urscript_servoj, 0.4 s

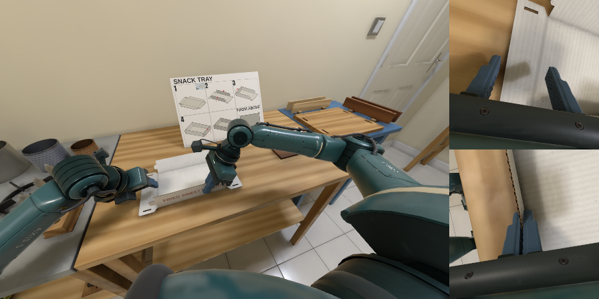R joints 66 49 -69 118 88 -73 -23, 400 -94 34, 3 47 -88, 100 -6 0, 1. L joints 51 33 -54 120 -135 92 65, 471 87 38, 47 -22 -86, -6 -98 21, 61. Torso joints 280. Base. Camera 109 -33 420, 72 -30 -62, -39 -92 0
servoj([1.1494, 0.8631, -1.1993, 2.0631, 1.5325, -1.2756, -0.3936]) # right
rq_move(252) # right
servoj([0.8954, 0.5804, -0.9345, 2.0943, -2.3608, 1.6127, 1.1350]) # left
rq_move(115) # left
set_torso([0.280])
set_base([0.000, 0.000, 0.0000])

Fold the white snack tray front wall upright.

servoj([1.1551, 0.8610, -1.1959, 2.0617, 1.5398, -1.2828, -0.3913]) # right
rq_move(255) # right
servoj([0.8577, 0.6012, -0.9460, 2.0919, -2.3909, 1.5705, 1.1337]) # left
